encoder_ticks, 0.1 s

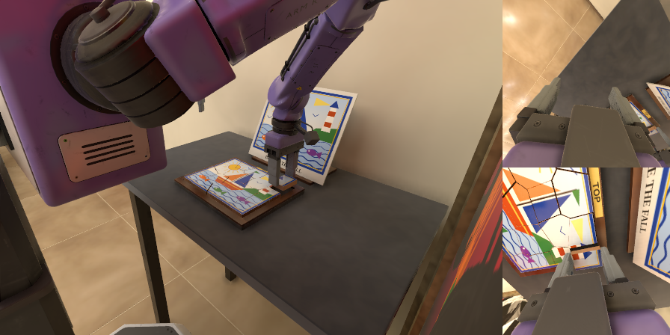R joints 126 31 34 115 -56 -56 -10, 440 -171 851, 0 0 -100, 100 -7 0, 54. L joints 147 41 23 114 -38 -68 89, 460 260 951, 0 0 -100, 52 -85 0, 94. Torso joints 731. Base. Camera -75 -531 1179, 66 60 -44, 68 -73 2
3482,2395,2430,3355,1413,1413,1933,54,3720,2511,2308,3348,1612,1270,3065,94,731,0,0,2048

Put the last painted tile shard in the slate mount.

3481,2394,2430,3355,1412,1415,1934,44,3720,2511,2308,3348,1611,1271,3065,94,731,0,0,2048
